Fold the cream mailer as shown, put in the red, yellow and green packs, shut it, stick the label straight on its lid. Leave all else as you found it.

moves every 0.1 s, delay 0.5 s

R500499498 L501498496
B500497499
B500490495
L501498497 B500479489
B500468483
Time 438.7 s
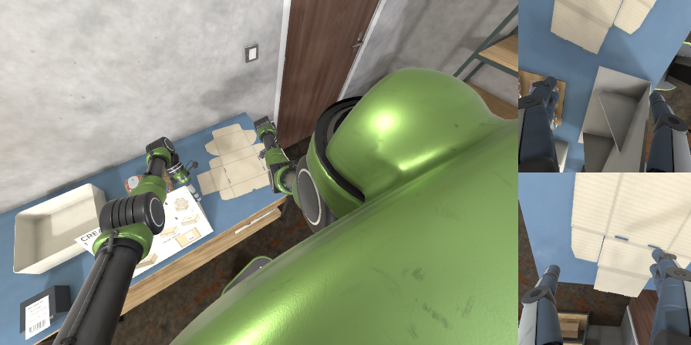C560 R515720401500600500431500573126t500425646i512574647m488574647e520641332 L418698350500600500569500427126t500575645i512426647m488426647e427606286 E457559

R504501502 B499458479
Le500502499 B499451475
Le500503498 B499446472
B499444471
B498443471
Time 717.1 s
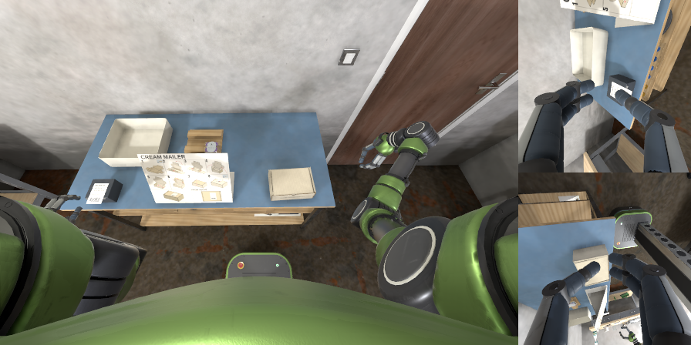C562 R614682362465591479510481402012t500485645i512514647m488514647e583641288 L320677312499564577501577436030t500524645i512477646m488476646e402645259 E500562

B505516501
hold
hold
hold
hold
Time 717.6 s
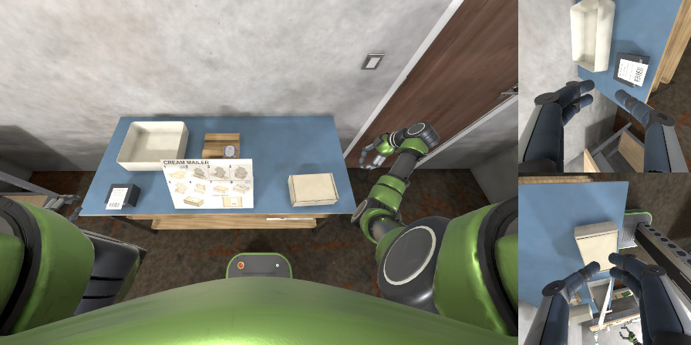C562 R615682362465591479509481402012t500485645i512514647m488514647e585641288 L321678312499564577501577436030t500524645i512477646m488476646e404645258 E500562

hold
hold
L498502500
R500504499e500505501 L500505499e500505500
R502512498e500512500 L501511498e500512500
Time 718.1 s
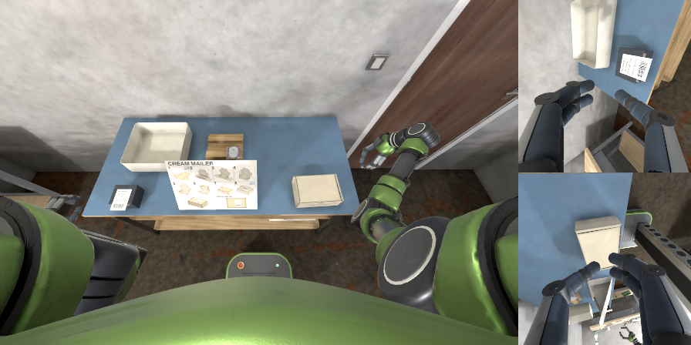C562 R614682362465591479510481402012t500485645i512514647m488514647e584641288 L320677312499564577501577436030t500524645i512477646m488476646e402645259 E500562

R502522498e500520500 L502519498e500521500
R501529499e500525500 L502527499e501526500
R500532499e500527500 L501532499e501528500
R500531499e500527500 L500531499e501528500
R500528499e500527500 L499529499e500527500
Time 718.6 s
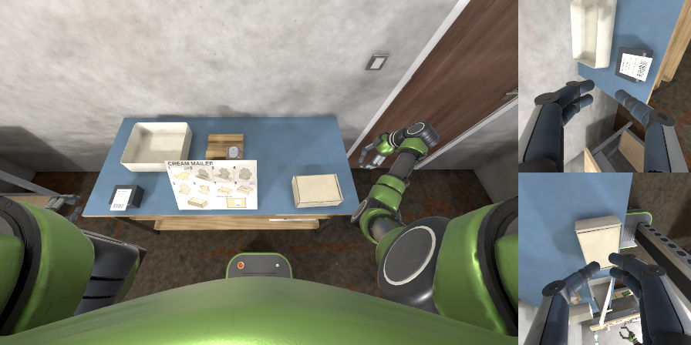C562 R614682362465591479510481402012t500485645i512514647m488514647e584641288 L320678312499564577501577436030t500524645i512477646m488476646e403645259 E500562

R501526499e500527501 L500526499e500527500
R501527499e500527501 L500527499e500527500
R501526499e500527501 L501526499e500527500
R500527499e500527501 L501527499e500527500
R500526499e500527501 L501526499e500527500
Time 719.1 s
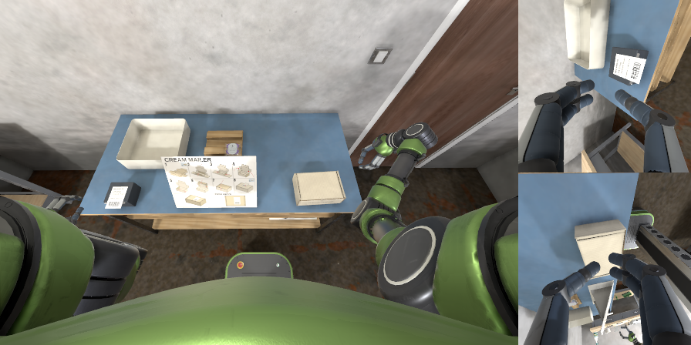C562 R613684362465591479510481402012t500485645i512514647m488514647e583642288 L320679312499564577501577436030t500524645i512477646m488476646e402647259 E500562

R500525499e500527501 L500525499e499527500
R500520499e501527501 L500520499e499527501
R501513499e501520501 L500513499e498520501
hold
hold
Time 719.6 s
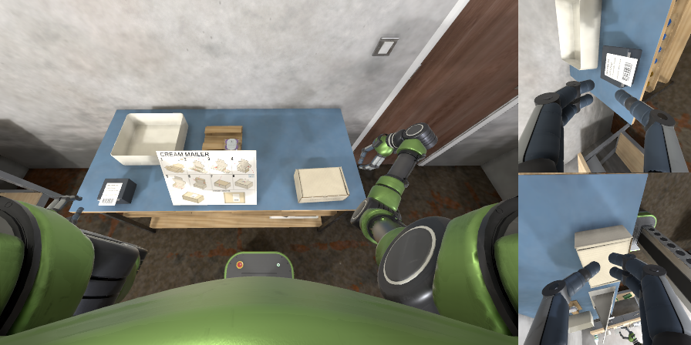C562 R614684362465591479510481402012t500485645i512514647m488514647e583642288 L320679312499564577501577436030t500524645i512477646m488476646e402647259 E500562

hold
L501504499503500500500t500499500i500501500m500501500
L501510500506500500500t500497500i500504500m500504500
L501520501512500500500
L501529502518500500500m500502500
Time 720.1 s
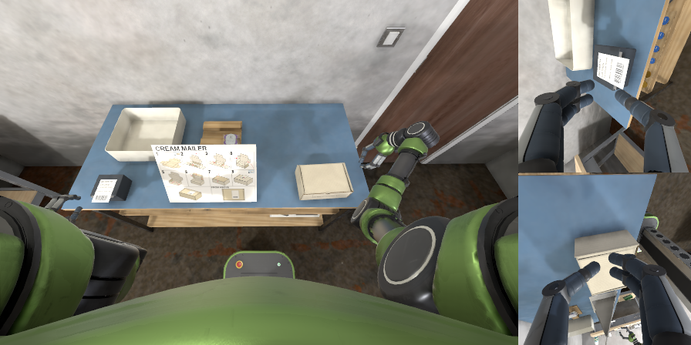C562 R614682362465591479510482402012t500485645i512514647m488514647e584641288 L320677312499564577501577436030t500524645i512477646m488476646e402645259 E500562

L501536503522500500500t500491497i500507498m500506498
L501538502524500501500t500498500i500502500m500501500
L501539503524500501500t500494498i500505498m500505499
L502539503524500501500t500504502i500497501m500499501
L501533505520499500500
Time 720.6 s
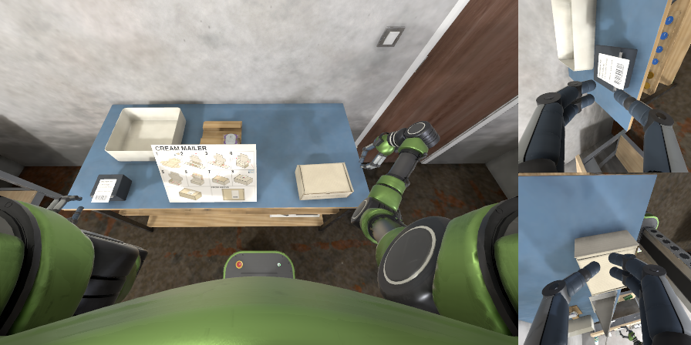C562 R614682362465591479510481402012t500485645i512514647m488514647e584641288 L320680312499560580501580440025t500521645i512480647m488479646e403646258 E500562

L501526508516499500500
L500517512510499500500
R500500499 L500510516
L501505517
L501502516
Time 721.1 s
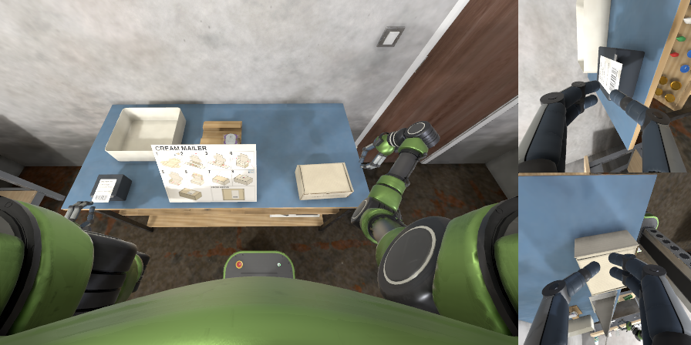C562 R614682362465591479510481402012t500485645i512514647m488514647e584641289 L321693315500535594501594465015t500516644i512485645m488483645e405647254 E500562

L501501511
hold
hold
hold
hold
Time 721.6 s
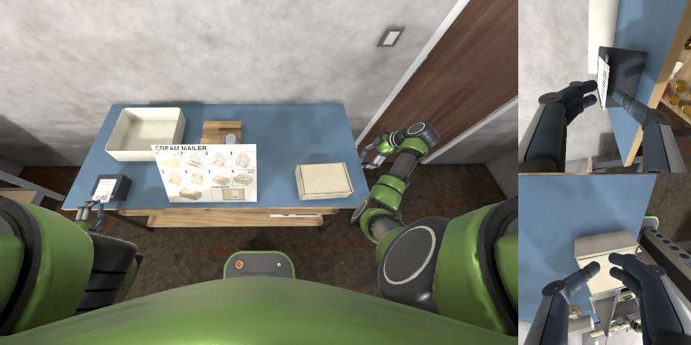C562 R614682362465591479510481402012t500485645i512514647m488514647e584641289 L321701320499517599501599483021t500520646i512482646m488482646e401645255 E500562

Lt500495500i500505500m500504500
hold
Lt500495500i500505500m500504500
L500499499t500495500i500505500m500504500
Lt500495500i500505500m500504500
Lt500495500i500505500m500504500
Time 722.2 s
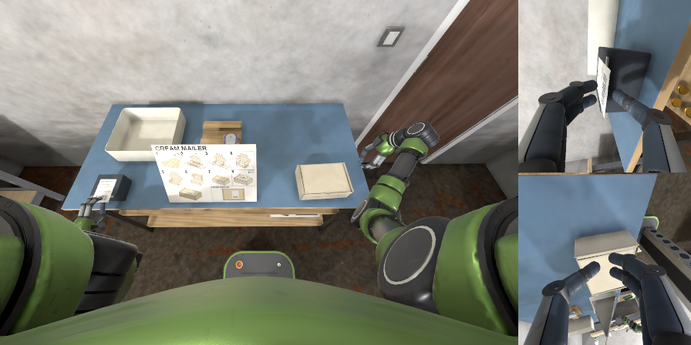C562 R614682362465591479510481402012t500485645i512514647m488514647e584641288 L321702323499517598501598483021t500520646i512481647m488482646e401645256 E500562

Lt500495500i500505500m500504500
Lt500495500i500505500m500504500
Lt500495500i500505500m500504500
Li500501500m500504501
Lt500498499i500503499m500501500
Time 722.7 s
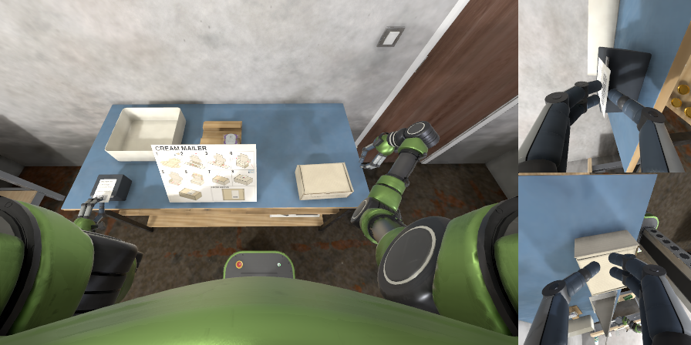C562 R614682362465591479510481402012t500485645i512514647m488514647e584641288 L321702323499517598501598483008t500513646i512488647m488487646e401645256 E500562

Lt500495497i500505497m500502498
Lt500492496i500508497m500504497
Li500507497
Lt500493497
hold
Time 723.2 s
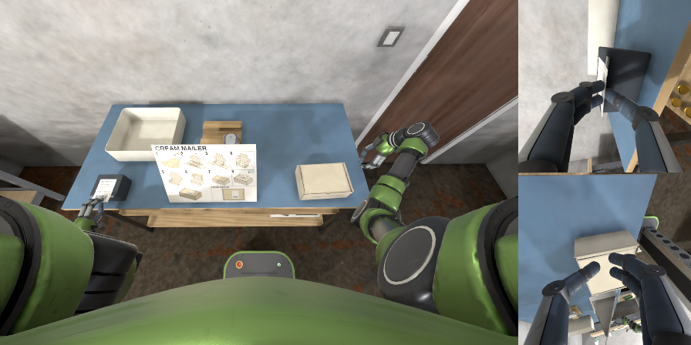C562 R614682362465591479510481402012t500485645i512514647m488514647e583641289 L321702323499517598501598483000t500508646i512492648m488492647e401645256 E500562

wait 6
L501496497
L501492495
L501487492
L500482490
L500477488
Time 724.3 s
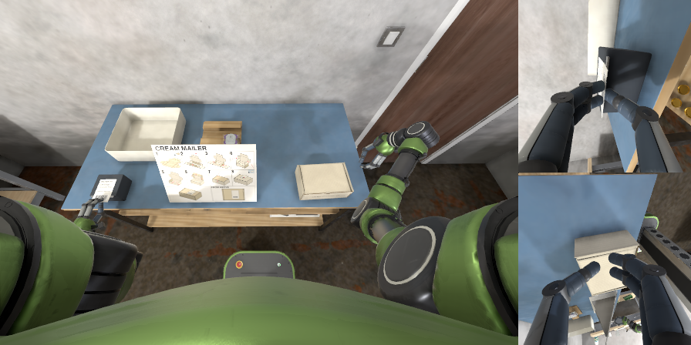C562 R614682362465591479510481402012t500485645i512514647m488514647e583641288 L321702323499517598501598483000t500506645i512493647m488492646e401645256 E500562

L500473488
L500470487
L500469488
L501473489
L501479491
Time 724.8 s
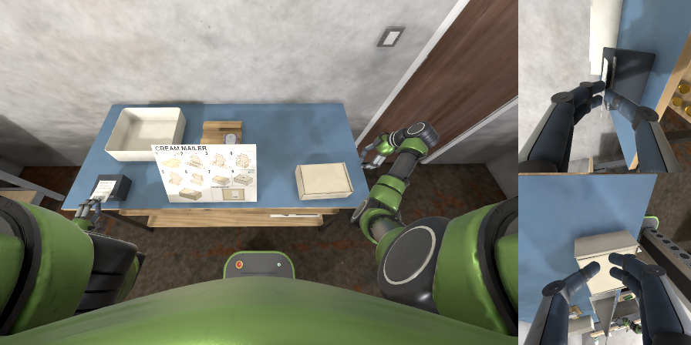C562 R614682362465591479510481402012t500485645i512514647m488514647e584641288 L321698321499518598501598482000t500506645i512493647m488492646e402646255 E500562

L501486494
hold
hold
L500499499
hold
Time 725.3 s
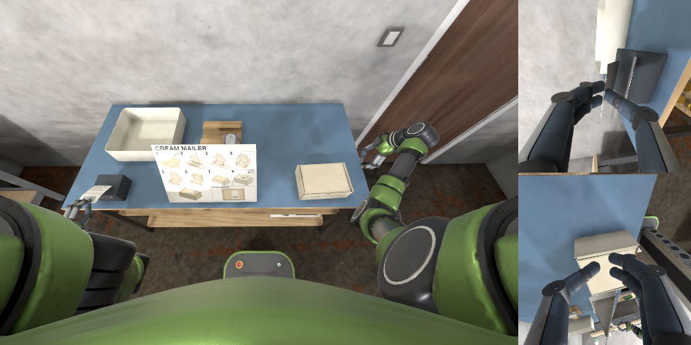C562 R614682362465591479510481402012t500485645i512514647m488514647e583641288 L321688317499518598501598482000t500506645i512493647m488492646e406647253 E500562

hold
B499497500
B496489500
B493477500
B489465500
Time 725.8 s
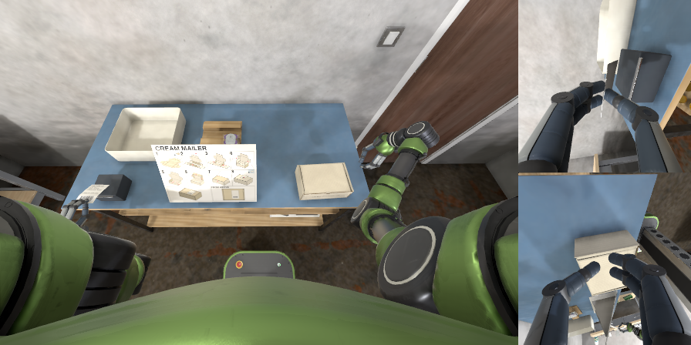C562 R614682362465591479510481402012t500485645i512514647m488514647e583641289 L321684315499518598501598482000t500506645i512493647m488492646e406648253 E500562

B486455500
Lm500505498 B483446500
B481440500
B479436500
B479435500
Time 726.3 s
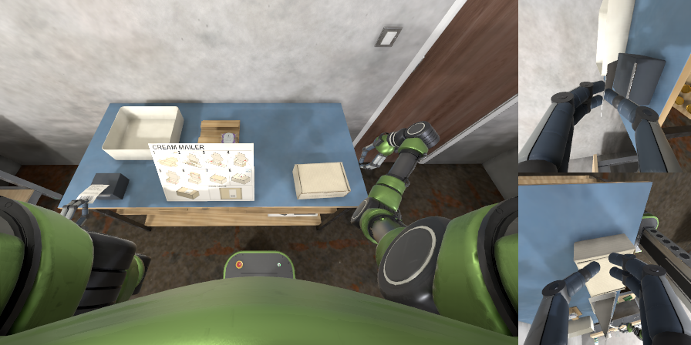C562 R615682362465591479509481402012t500485645i512514647m488514647e584641288 L322685315499518598501598482000t500506645i512493647m488492646e407648253 E500562

B480436500
B481440500
B482445500
B485453500
B488462500
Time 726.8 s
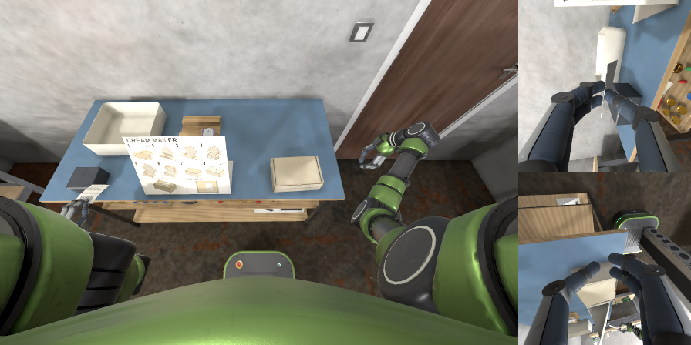C562 R614682362465591479510481402012t500485645i512514647m488514647e580641289 L321684315499517598501598483000t500506645i512493647m488492646e403648254 E500562

B492474500
B495486500
hold
hold
hold
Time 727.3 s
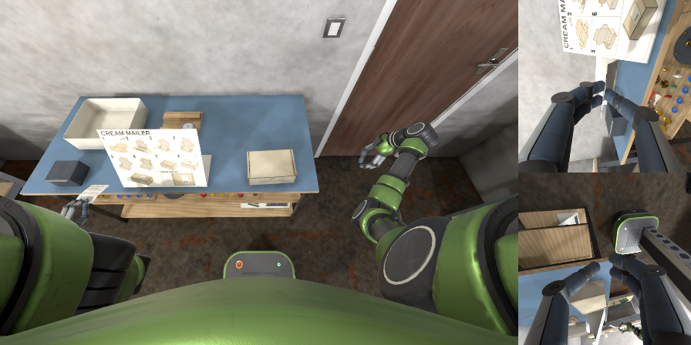C562 R613682362464591479510482402012t500485645i512514647m488514647e580641290 L320683316499517598500598483000t500506645i512493647m488492646e403648254 E500562

hold
hold
hold
hold
hold
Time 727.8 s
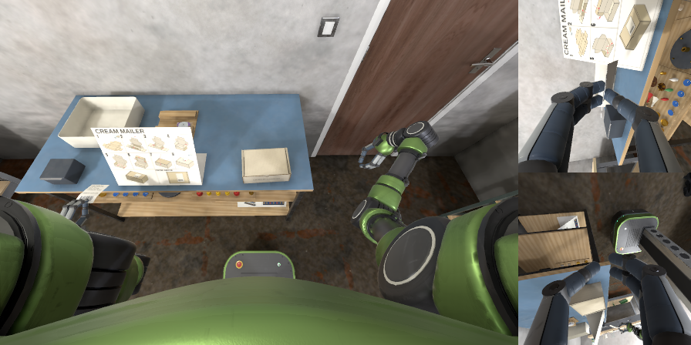C562 R613682362465591479510481402012t500485645i512514647m488514647e584641289 L321685316499518598501598482000t500506645i512493647m488492646e406648253 E500562

hold
R494499501500499500500 L506498501499500500500
R487499502501498499500 L514496503497500500500
R474500506502495499500 L530492507494500499500
R462500510502493498500 L544488510491499499500
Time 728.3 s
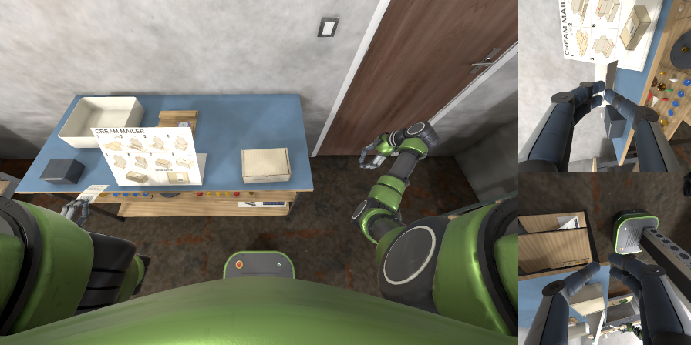C562 R613682362465591479510481402012t500485645i512514647m488514647e583641289 L321684315499517598501598483000t500506645i512493647m488492646e406648253 E500562

R448500514503491498500 L556485514489499499500
R440500516503489498500 L564483516488498499500
R435500517503488498500 L567483517488498499500
R433500517503488499500 L569482517488498499500
R433499518502488499500 L569482516488499499500
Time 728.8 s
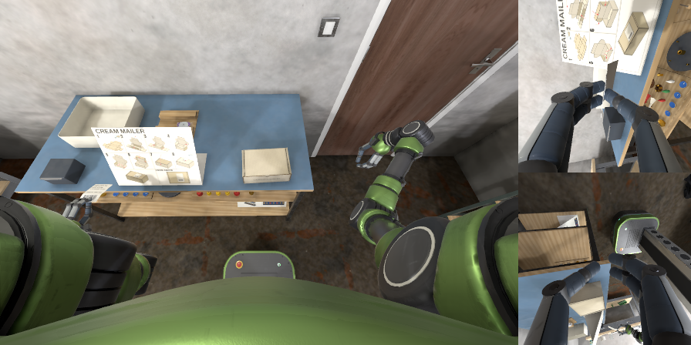C562 R609682363466592479512482402012t500485645i512514647m488514647e582642288 L326683317499521598501598479000t500506645i512493647m488492646e410649253 E500562

R433499518501488499500 L569483516488499499500
R433499519500488500500 L569483516488499500500
R434499519500488500500 L569484516489498500500
R434500519500488500500 L569485516490498500500
R434499518499488500500 L570486516491499500500
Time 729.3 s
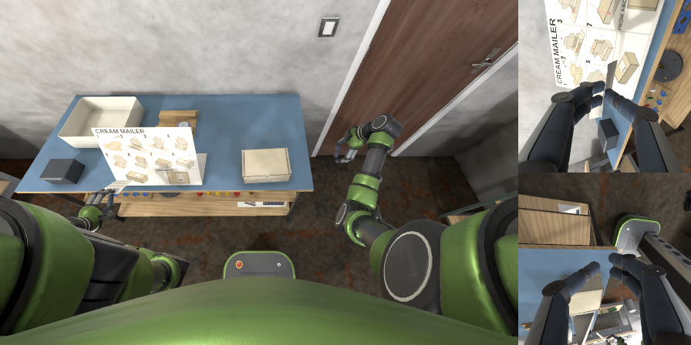C562 R584682370473594478527485405012t500485645i512514647m488514647e572644288 L352677324496538592503592462000t500506645i512493647m488492646e431654252 E500562

R438499517499489500500 L570486515492499500500t500495498m500506498
R444499515498490500500 L570487515494499500500
R457499512499492500500 L570488514495499500500
R470499508499494500500 L570490514497499500500
R483499504 L570491513
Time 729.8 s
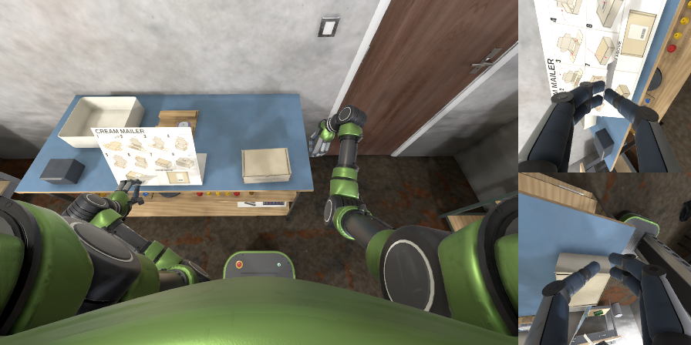C562 R558682378478594473543485411012t500485645i512514647m488514647e563643293 L379671330494553585505585447000t500506645i512493647m488492646e447655246 E500562

L571492513501499501500
L571494513503499501500
L571496514505500501500
L571499514507501501500
L571501515509501501500
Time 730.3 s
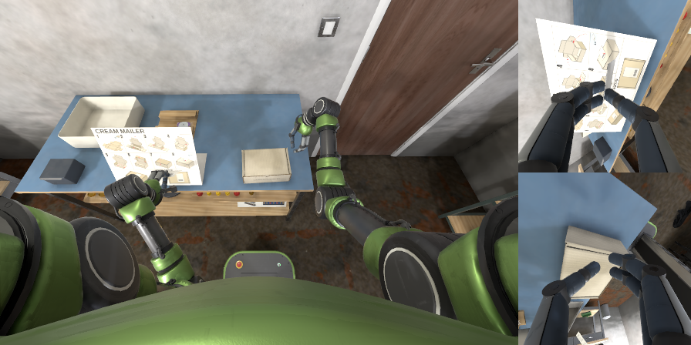C562 R539682383482593469553483417012t500485645i512514647m488514647e555640300 L405667336492560580506580440000t500506645i512493647m488492646e451654235 E500562

L571503516511501500500
L571505516513502500500
L571507517514502500500
L570510518514502500500
L570512519514502500500
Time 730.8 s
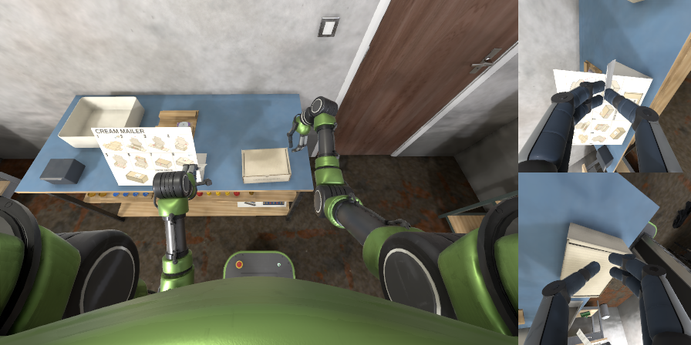C562 R537682384482593469554483417012t500485645i512514647m488514647e554639301 L436665343489556582505583444000t500506645i512493647m488492646e444653227 E500562

L569514519514503500500
L569515520513503500500
L568516520513503500500
L567518520511502500500
L566519520510502500500
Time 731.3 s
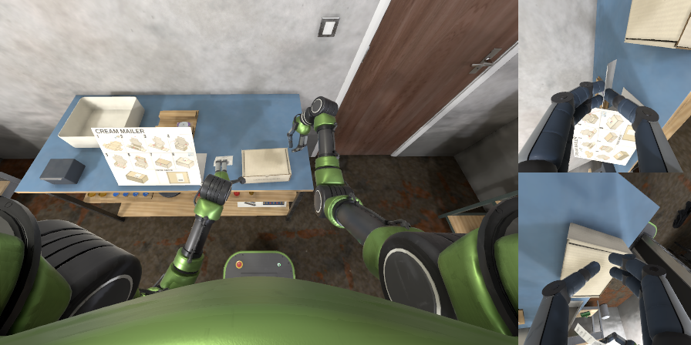C562 R537682384482593469554483417012t500485645i512514647m488514647e555639301 L464667350489541591503591460000t500506645i512493647m488492646e435653231 E500562

L562520519507502500500
L557519517505502500500
L544516513503502500500
L531511509
L516506504
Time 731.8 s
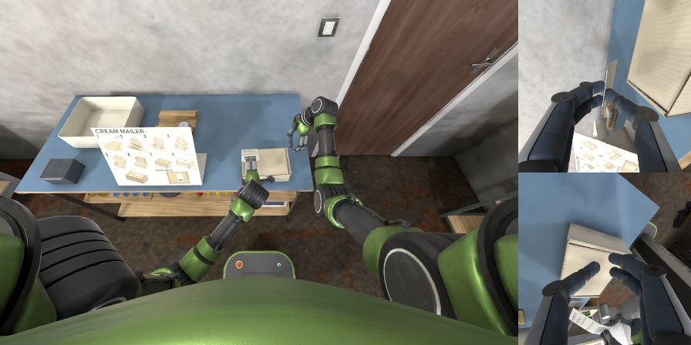C562 R537682384482593469554483417012t500485645i512514647m488514647e554639301 L489673358491525596502597475000t500506645i512493647m488492646e438655243 E500562

L507502501
hold
hold
hold
hold
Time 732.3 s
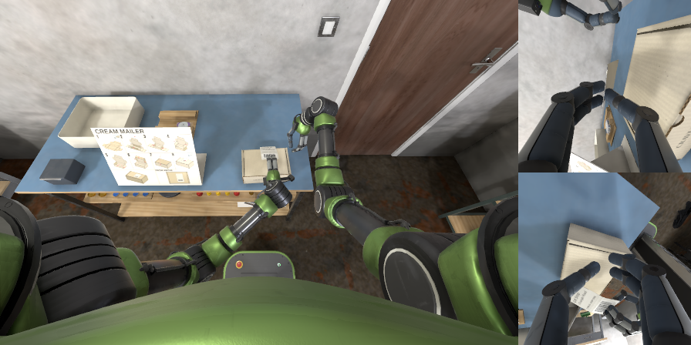C562 R537682384482593469554483417012t500485645i512514647m488514647e554639301 L511680365493517598501598483000t500506645i512493647m488492646e449655255 E500562

hold
hold
L499499499
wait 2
L499504500
R499500499 L498509500
R493501499 L498514500
R486503499 L498516500500499500500
R474506498 L499517498497499500500
R465509498 L499517496494499499500
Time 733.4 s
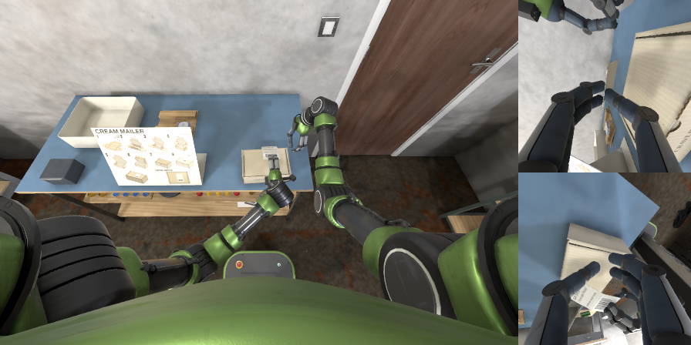C562 R537682384482593469554483417012t500485645i512514647m488514647e554639301 L512680365493518598501598482000t500506645i512493647m488492646e451654256 E500562

R457511498 L499515494490500499500
R454512499 L499513494486500499500
R454512499500499500500 L500511494484500499500
R457512499 L500509495483500499500
R466513498 L500507496485500499500
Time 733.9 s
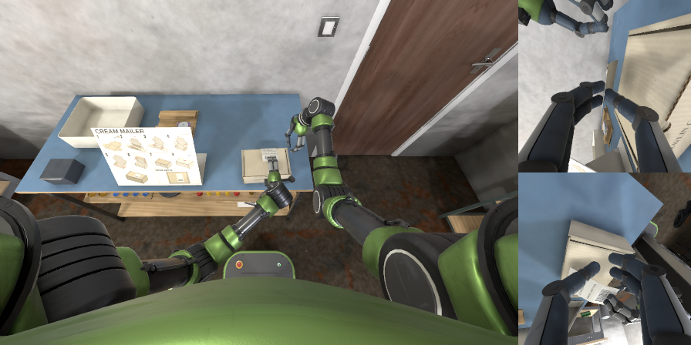C562 R534683384482593469554483417012t500485645i512514647m488514647e553639301 L511686366493518598501598482000t500506645i512493647m488492646e451654256 E500562

R476514498 L500505497487500499500
R487516498 L500503498491500499500
R494517499
R498517499
R500516499
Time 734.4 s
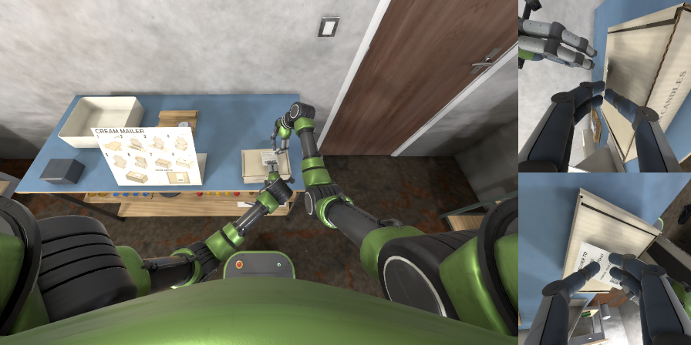C562 R517688384482593468554482418012t500485645i512514647m488514647e546639301 L512692364493535593503594465000t500506645i512493647m488492646e453654258 E500562

R500511499
hold
Rt500498501
R501504497500500500500
Rt500497502
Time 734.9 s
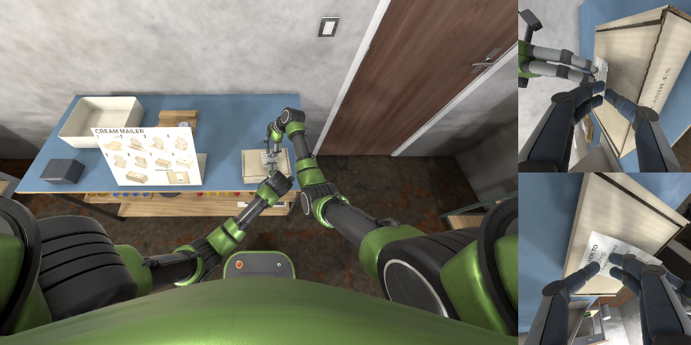C562 R510695383482593468554482418012t500485645i512514647m488514647e544638301 L512693363493547588504588453000t500506645i512493647m488492646e454654260 E500562

Rt500496502
hold
Rt500495503
hold
Rt500494503 Lt500497499i500503499m500503499
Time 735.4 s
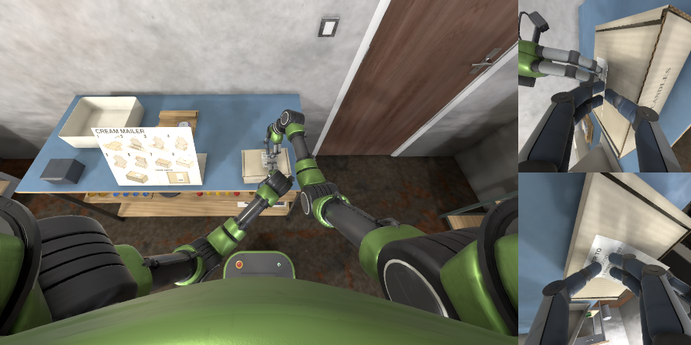C562 R510697384482593469554483418010t500487644i512514647m488514647e544638302 L512693363493547588504588453000t500506645i512493647m488493646e454654261 E500562

R501504497 Lt500499500i500501500m500501500
Rt500493502 Lt500501500i500499500m500499500
Lt500503500i500497500m500497500
Lt500504500i500496500m500496500
Rt500493503 Lt500509500i500493500m500492500
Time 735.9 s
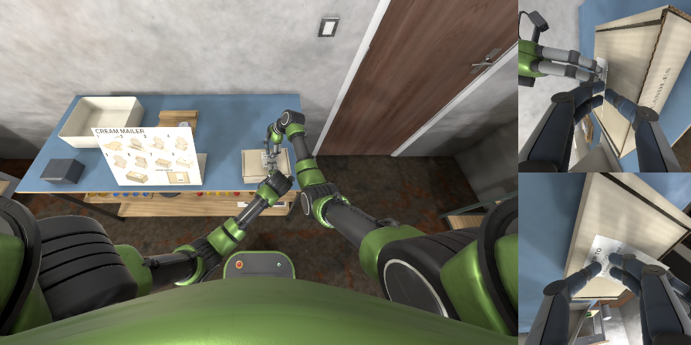C562 R510697384481593469555484418010t500487645i512514647m488514647e544639302 L512693363493547588504588453000t500506645i512493647m488493646e454654261 E500562

Rt500492503 Lt500510499i500493499m500494500
Lt500509499
Lt500506499i500497500
hold
Rt500491503 Lt500500499
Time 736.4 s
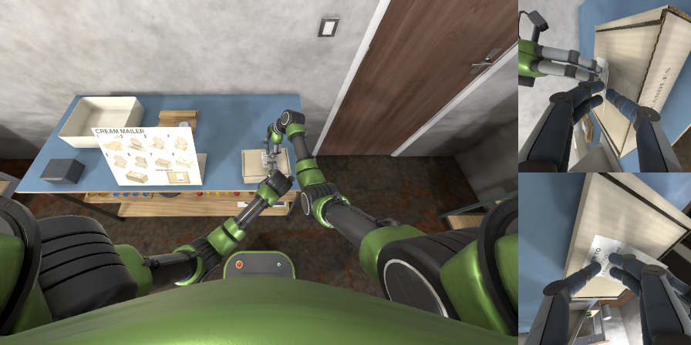C562 R510697384481593469555484418010t500486645i512514647m488514647e544639302 L512693363493547588504588453002t500509646i512491647m488490646e454654261 E500562

Lt500499500
Lt500498500
Rt500490503 Lt500497500
Lt500497500
Lt500497500
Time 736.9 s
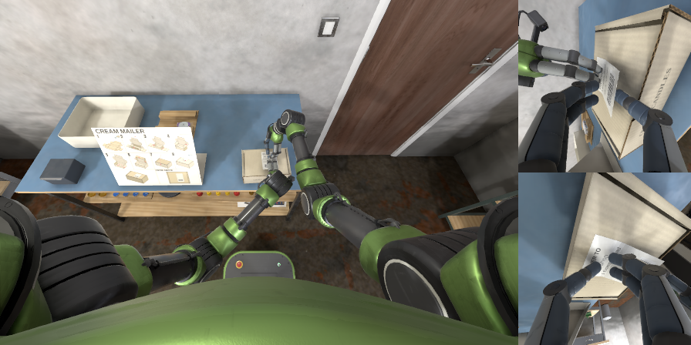C562 R510697384481593469555484418011t500486645i512514647m488514647e544639302 L512693364493547588504588454020t500521645i512484647m488485646e454654261 E500562

Rt500490503 L500499498
Lt500498500
Rt500490503
L500500498
Rt500489503 Lt500499500
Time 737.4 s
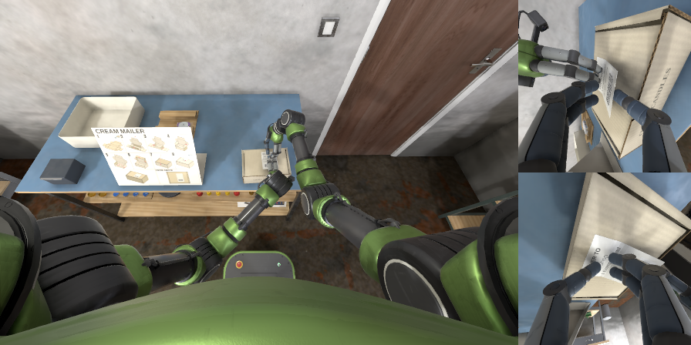C562 R510697384481593469555484418011t500486645i512514647m488514647e544639302 L512693364493547588504588454018t500519645i512484647m488484646e454654261 E500562

L500500497
hold
Rt500489503
L500499497
Rt500488503
